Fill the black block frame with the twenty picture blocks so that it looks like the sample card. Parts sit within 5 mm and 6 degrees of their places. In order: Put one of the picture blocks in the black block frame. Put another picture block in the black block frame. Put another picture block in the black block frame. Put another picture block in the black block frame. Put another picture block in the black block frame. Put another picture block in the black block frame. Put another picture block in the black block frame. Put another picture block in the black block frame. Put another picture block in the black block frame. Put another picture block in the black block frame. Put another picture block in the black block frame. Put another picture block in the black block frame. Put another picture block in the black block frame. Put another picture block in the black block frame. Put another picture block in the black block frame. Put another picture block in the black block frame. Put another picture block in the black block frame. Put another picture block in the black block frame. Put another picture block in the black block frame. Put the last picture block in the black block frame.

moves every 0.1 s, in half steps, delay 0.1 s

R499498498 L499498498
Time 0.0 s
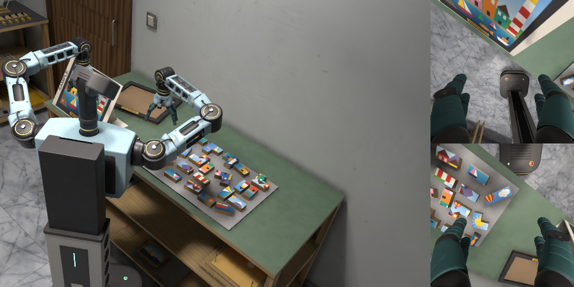C536 R477762641500600500400500509112t519434631i519566631m481566631r481434631e529718585 L383751665500600500600500491112t519566631i519434631m481434631r481566631e333709609

R499494498 L499494498
R499480498e498482501 L499480498e504482502
R501462497e498464501 L501462497e503464501
R500448496e498450501 L500448496e503450501
R500448496e499448503 L500448496e501448502
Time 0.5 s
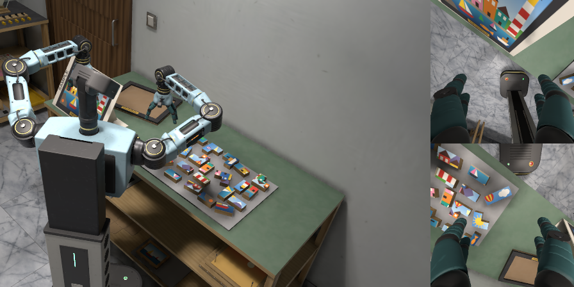C536 R477758641500600500400500509112t519434631i519566631m481566631r481434631e529713585 L383748666500600500600500491112t519566631i519434631m481434631r481566631e333705609

R498458497e499458503 L498458497e502458503
R499476498 L499476498
hold
hold
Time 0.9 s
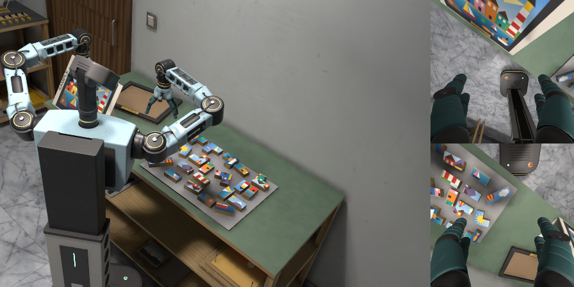C536 R477752641500600500400500509112t519434631i519566631m481566631r481434631e529708586 L383742665500600500600500491112t519566631i519434631m481434631r481566631e333699609

hold
hold
L485498498
L466498497
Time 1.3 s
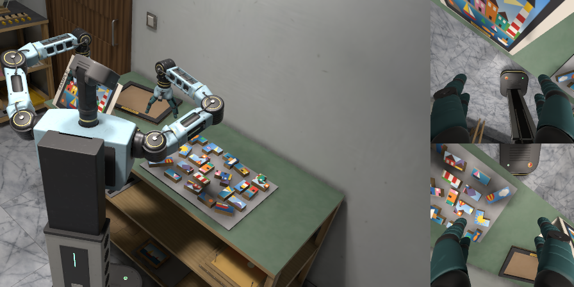C536 R477752641500600500400500509112t519434631i519566631m481566631r481434631e529708585 L382742665500600500600500491112t519566631i519434631m481434631r481566631e332699609

L436498499
L408498500
L381498500
L362500500
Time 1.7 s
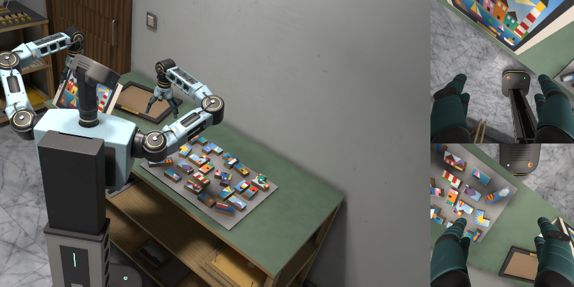C536 R477752641500600500400500509112t519434631i519566631m481566631r481434631e529708585 L371742666500600500600500491112t519566631i519434631m481434631r481566631e325701605

L351500502
L347500502
L347500502e450516460
L348498501
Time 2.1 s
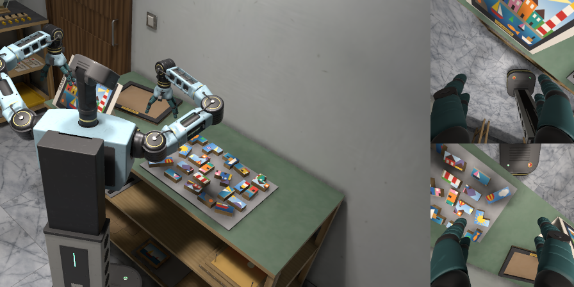C536 R477752641500600500400500509112t519434631i519566631m481566631r481434631e529708585 L348742666501600500600499491112t519566631i519434631m481434631r481566631e315705599

L360498501
L376498500
L404500500
L433500498
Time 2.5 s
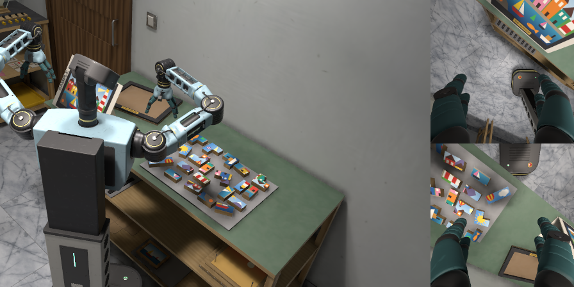C536 R477752641500600500400500509112t519434631i519566631m481566631r481434631e529708586 L327742667501600500600499491112t519566631i519434631m481434631r481566631e310707594

L461500498
hold
hold
hold
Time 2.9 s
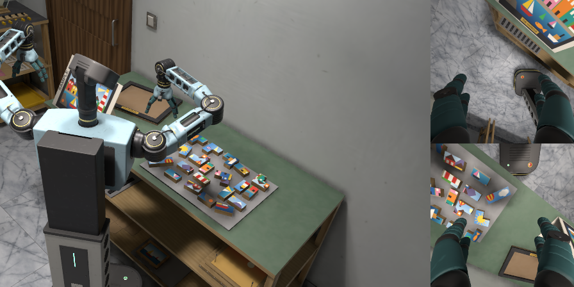C536 R477752641500600500400500509112t519434631i519566631m481566631r481434631e529708586 L322742667500600500600500491112t519566631i519434631m481434631r481566631e310708594

hold
hold
hold
L504496495
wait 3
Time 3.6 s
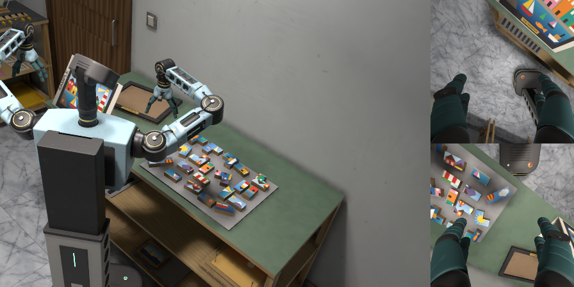C536 R477752641500600500400500509112t519434631i519566631m481566631r481434631e529708586 L322742666500600500600500491112t519566631i519434631m481434631r481566631e309707594

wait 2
B500501497
B499504493
B498507487
B497510481
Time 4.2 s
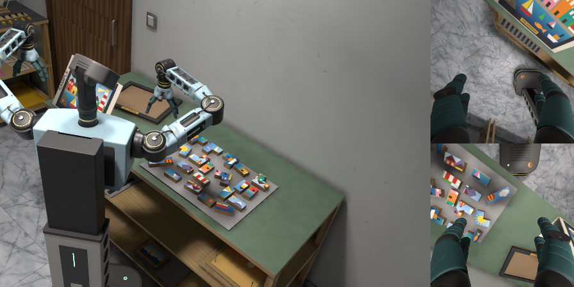C536 R478752640500600500401500511112t519434631i519566631m481566631r481434631e528708583 L324742668500600500599500489112t519566631i519434631m481434631r481566631e309707596

L498498497 B496513476
B495516471
B495519465
B495522460
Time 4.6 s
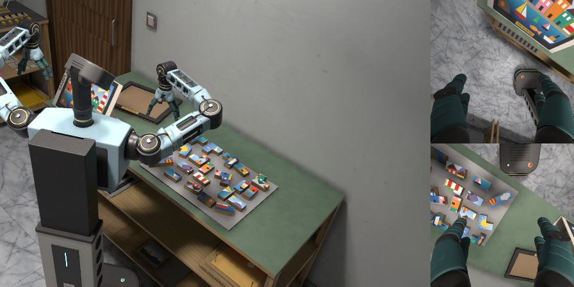C536 R479752634500600500402500518112t519434631i519566631m481566631r481434631e526708573 L328742673500600500598500482112t519566631i519434631m481434631r481566631e308707603

B494524455
B493526451
B492529446
B492532442
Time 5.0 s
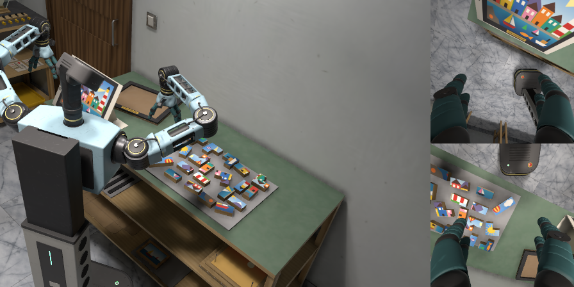C536 R482752622500600500406500533112t519434631i519566631m481566631r481434631e520708556 L339742684500600500594500467112t519566631i519434631m481434631r481566631e309707617

B492534437
B492536433
B491538430
B491540427
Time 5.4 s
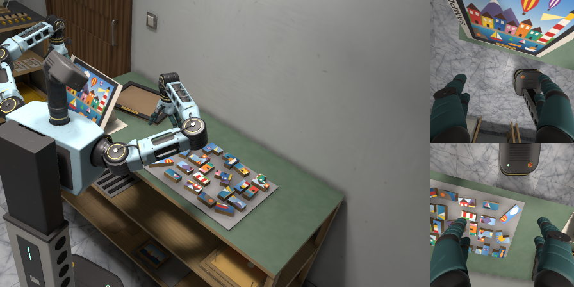C536 R484752606500600500414500550112t519434631i519566631m481566631r481434631e507708534 L355742695500600500586500450112t519566631i519434631m481434631r481566631e312707634

B490542424
B490543421
B490544418
B490546416
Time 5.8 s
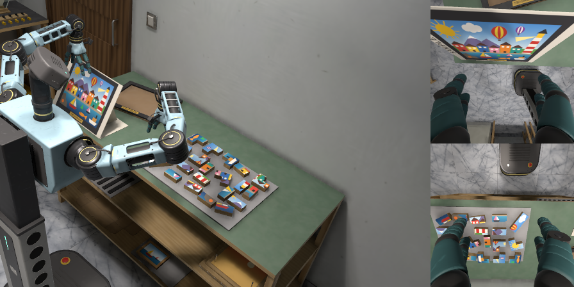C536 R481752590500600500425500566112t519434631i519566631m481566631r481434631e487708512 L372742703500600500575500434112t519566631i519434631m481434631r481566631e320707654

B490547414
B490547413
B490548412
B489549411
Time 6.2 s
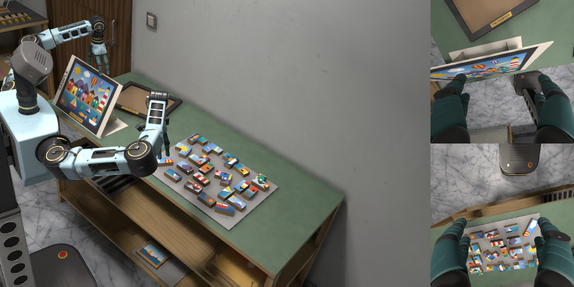C536 R474752571500600500444500583112t519434631i519566631m481566631r481434631e460708494 L397742707500600500556500417112t519566631i519434631m481434631r481566631e335707674

B489549410
B489548410
B490548411
B490548411
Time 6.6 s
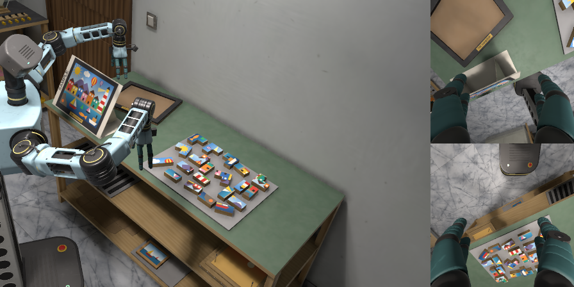C536 R462752554500600500468500595112t519434631i519566631m481566631r481434631e429708483 L423742705500600500532500405112t519566631i519434631m481434631r481566631e354707689

B490548412
B489547414
B489546416
B490545417
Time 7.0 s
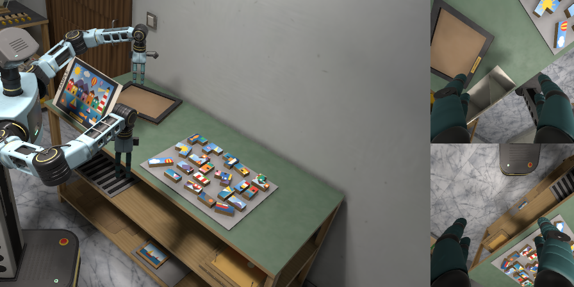C536 R446752541500600500493500600112t519434631i519566631m481566631r481434631e396708480 L447742697500600500507500400112t519566631i519434631m481434631r481566631e375707699

B491544419
B491543422
B490541425
B490539428
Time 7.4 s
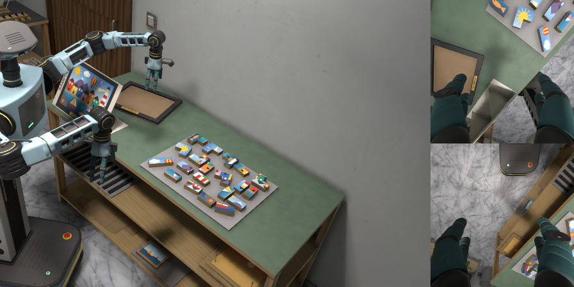C536 R429752532500600500516500599112t519434631i519566631m481566631r481434631e367708485 L466742684500600500484500401112t519566631i519434631m481434631r481566631e397707702

B491537432
B492535435
B492533439
B493530444
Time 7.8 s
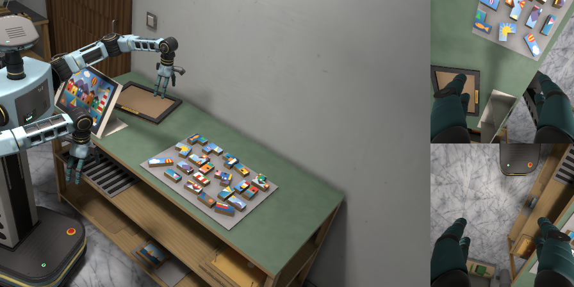C536 R413752529500600500535500594112t519434631i519566631m481566631r481434631e344708494 L479742670500600500465500406112t519566631i519434631m481434631r481566631e415707702

B493528449
B494525453
B494523457
B495520462
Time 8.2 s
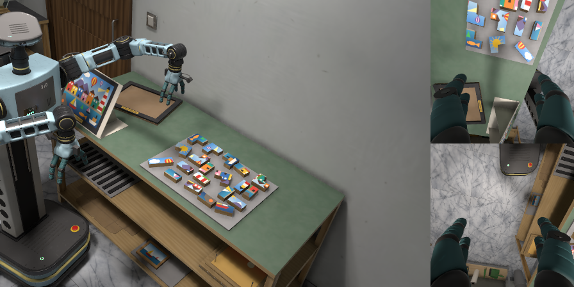C536 R402752528500600500549500587112t519434631i519566631m481566631r481434631e329708503 L488742658500600500451500413112t519566631i519434631m481434631r481566631e428707699

B495517468
B496514474
B497512479
B497509484
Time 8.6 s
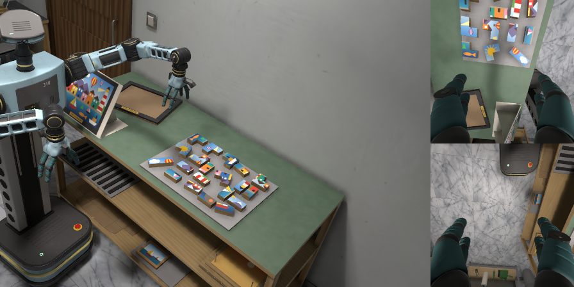C536 R395752528500600500556500583112t519434631i519566631m481566631r481434631e320708510 L492742651500600500444500417112t519566631i519434631m481434631r481566631e435707697

B498506489
hold
hold
hold
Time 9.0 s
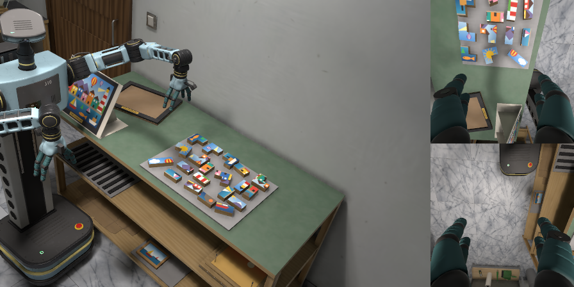C536 R392752529500600500558500581112t519434631i519566631m481566631r481434631e318708512 L493742648500600500442500419112t519566631i519434631m481434631r481566631e437707696

E504500
E518500
E541500
E570501
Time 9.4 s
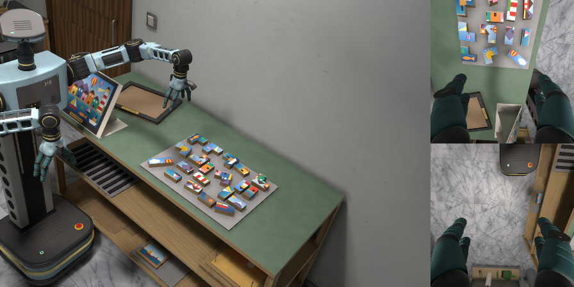C536 R392752528500600500558500581112t519434631i519566631m481566631r481434631e318708512 L493742648500600500442500419112t519566631i519434631m481434631r481566631e437707696

E600501
E626501
E648501
E663502
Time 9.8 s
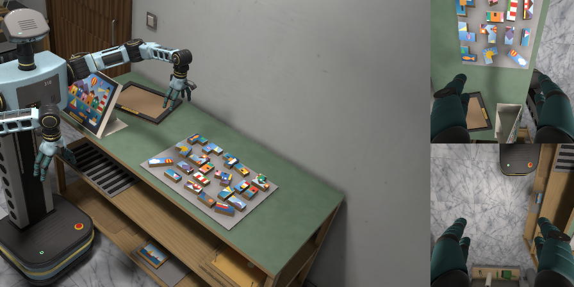C536 R393752528500600500558500581112t519434631i519566631m481566631r481434631e318708512 L493742648500600500442500419112t519566631i519434631m481434631r481566631e437707696

E671502
E673502
E667501
E655501
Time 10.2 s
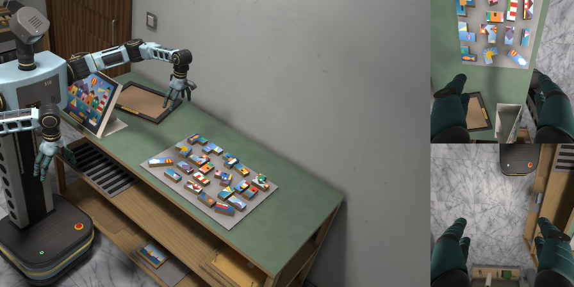C536 R393752528500600500558500581112t519434631i519566631m481566631r481434631e318708512 L493742648500600500442500419112t519566631i519434631m481434631r481566631e437707696

E636501
E612501
E583501
E551501
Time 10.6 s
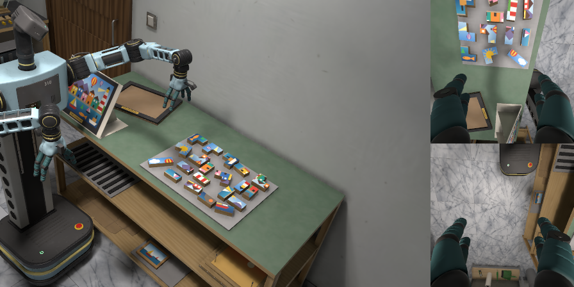C536 R393752528500600500558500581112t519434631i519566631m481566631r481434631e318708512 L493742648500600500442500419112t519566631i519434631m481434631r481566631e437707696

hold
hold
hold
hold
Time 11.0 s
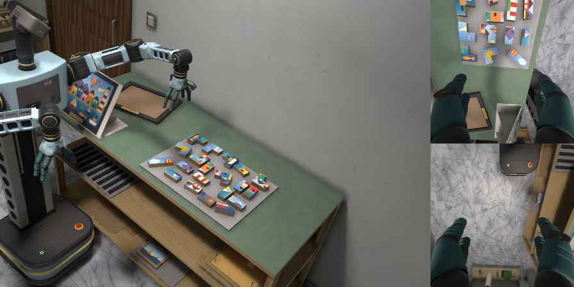C536 R393752528500600500558500581112t519434631i519566631m481566631r481434631e318708512 L493742648500600500442500419112t519566631i519434631m481434631r481566631e437707696

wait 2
L500514503500504500500t500497500i500504500m500504500r500496500
L504534507500508500500t500488500i500512500m500512500r500488500
L513568513500516500500t500488500i500512500m500512500r500488500
L520598517500524500500t500489500i500511500m500511500r500489500
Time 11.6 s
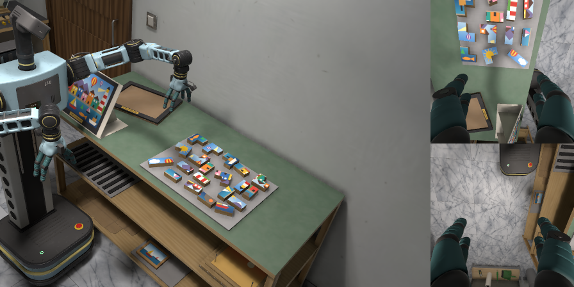C536 R392752528500600500558500581112t519434631i519566631m481566631r481434631e318708512 L494745649500600500440500420102t519559631i519441632m481441632r481559631e437709697

L525630523500530500500t500489500i500511500m500511500r500489500
L528650526499536499500t500498500i500503500m500503500r500496500
L531662528499538499500t500489501i500517501m500517501r500483501
L532666527499540499500t500496500i500504500m500504500r500496500
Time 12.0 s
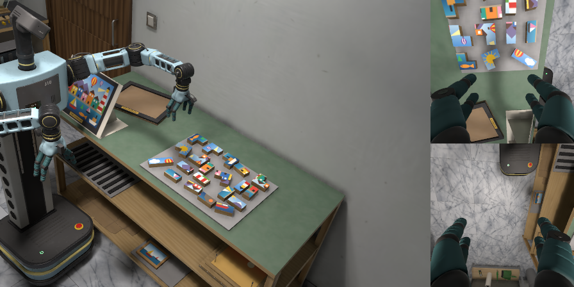C536 R393752528500600500558500581112t519434631i519566631m481566631r481434631e318708512 L499768652499600500426500433080t519548632i519452632m481452632r481547632e438717699

L532668527499540499500i500503499m500503499e511544483
L532666527499540499500t500493499i500511499m500511499r500489499e514548475
L530652527500538497500t500501499i500499499m500499499r500501499e514548469
L525632526500532497500e514548466
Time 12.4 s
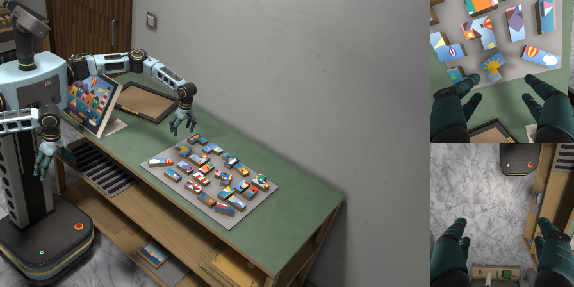C536 R393752528500600500558500581112t519434631i519566631m481566631r481434631e318708512 L503791656499600500415499448065t519541631i519460631m481460631r481540632e440724696

L520602520500526497500
L514572514499518496500t500502500i500496500m500496500r500504500
L507540507
hold
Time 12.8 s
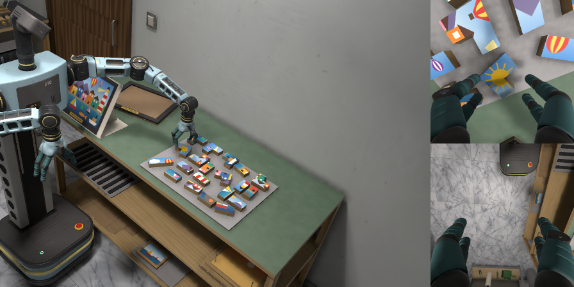C536 R393752528500600500558500581112t519434631i519566631m481566631r481434631e318708512 L507807659499600500408499460073t519545631i519456631m481456631r481544631e441729692

hold
L499500499
L499498499500500500500
hold
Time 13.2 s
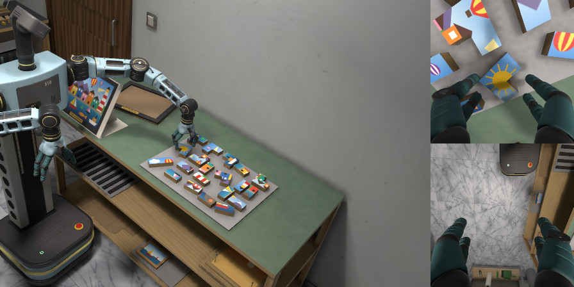C536 R393752528500600500558500581112t519434631i519566631m481566631r481434631e318708512 L507809659500600500408500461074t519545631i519455631m481455631r481545631e441730692

L497498500
hold
L497504500
L497508500
L497512500
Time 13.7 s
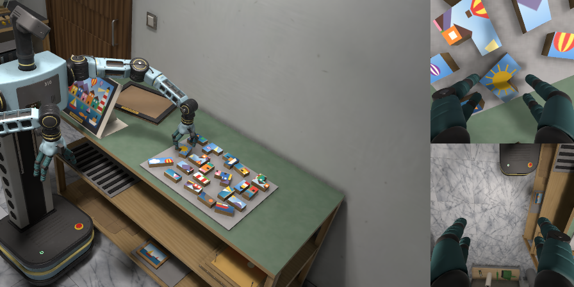C536 R393752528500600500558500581112t519434631i519566631m481566631r481434631e318708512 L507809659500600500408500461074t519545631i519455631m481455631r481545631e442730691

L497514500
L497514500
L497512500
L497512500
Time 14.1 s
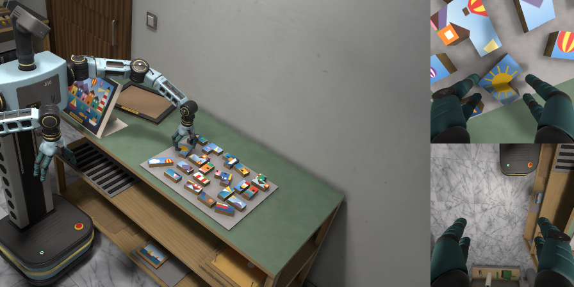C536 R393752528500600500558500581112t519434631i519566631m481566631r481434631e318708512 L507811659500600500408500461074t519545631i519455631m481455631r481545631e442731691

L497514500
L497514500
L497514500
L497514500
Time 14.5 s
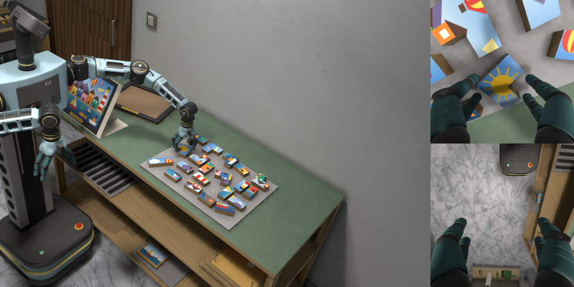C536 R393752528500600500558500581112t519434631i519566631m481566631r481434631e318708512 L507814659500600500408500461074t519545631i519455631m481455631r481545631e442733690

L497514500
L496514499
L497512500
L497508500
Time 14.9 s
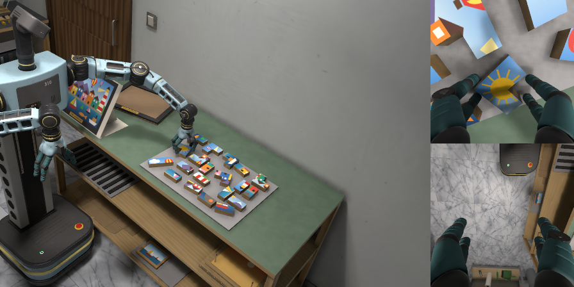C536 R393752528500600500558500581112t519434631i519566631m481566631r481434631e318708512 L507817659500600500408500461074t519545631i519455631m481455631r481545631e442734689

L497506500
L497504500
L497504500
L497504500
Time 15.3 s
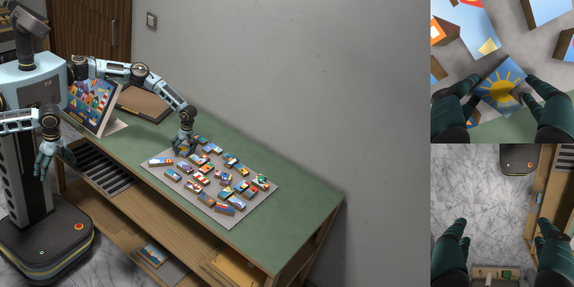C536 R393752528500600500558500581112t519434631i519566631m481566631r481434631e318708512 L507818659500600500408500461074t519545631i519455631m481455631r481545631e442734688

L497504500
L497504500
L497504500
L497504500
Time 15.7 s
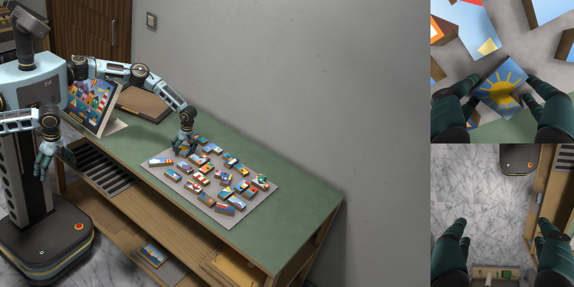C536 R393752528500600500558500581112t519434631i519566631m481566631r481434631e318708512 L507819659500600500408500461074t519545631i519455631m481455631r481545631e442735688

L497506500500502500500
L497498500500500500500
hold
hold
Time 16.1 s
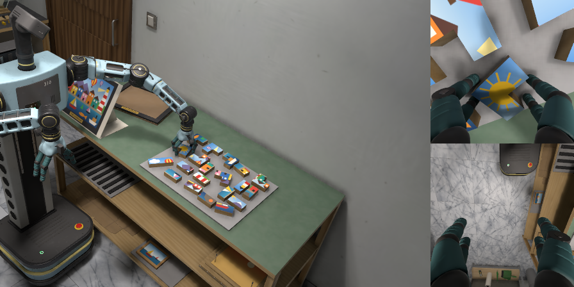C536 R392752528500600500558500581112t519434631i519566631m481566631r481434631e318708512 L507819659500600500408500461074t519545631i519455631m481455631r481545631e442735688

hold
hold
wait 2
L497494500500502500500
L497488500
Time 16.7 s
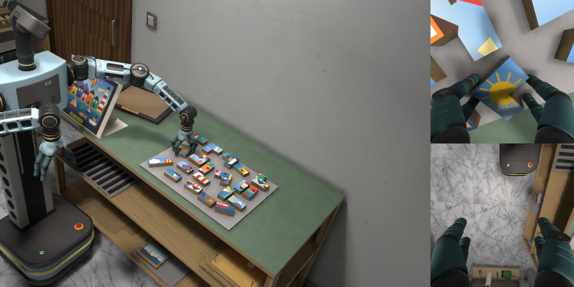C536 R393752528500600500558500581112t519434631i519566631m481566631r481434631e318708512 L507819659500600500408500461074t519545631i519455631m481455631r481545631e442735688

L497484500
L497482500
L497484500
hold
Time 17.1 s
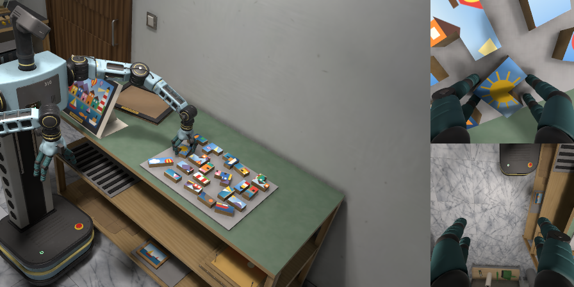C536 R393752528500600500558500581112t519434631i519566631m481566631r481434631e318708512 L507816659500600500407500462074t519545631i519455631m481455631r481545631e442734689

hold
hold
Lt500489500i500511500m500511500r500490500
Lt500487500i500512500m500512500r500488500
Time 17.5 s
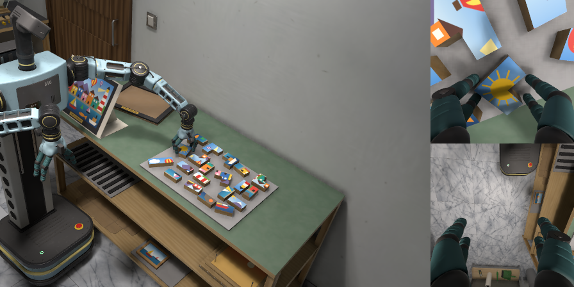C536 R393752528500600500558500581112t519434631i519566631m481566631r481434631e318708512 L507816659500600500408500462071t519543631i519456631m481456631r481544631e442734689

Lt500488500i500512500m500512500r500489500
Lt500499500i500501500m500501500r500499500
Lt500498499i500506499m500506499r500494499
Lt500494499i500512498m500512498r500488498
Lt500490499i500516498m500516498r500484498
